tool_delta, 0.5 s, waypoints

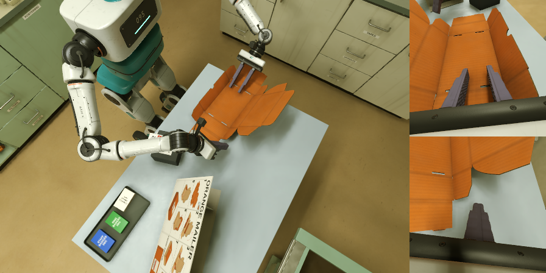R 72 899 297, 64 75 18, 60 -34 -73, 0. L 138 936 607, -49 55 -68, -81 0 59, 40. Base. Camera 955, -1 93 35, 100 1 0

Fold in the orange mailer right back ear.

R517490553500500500500 L481503509499497499500 B501500500
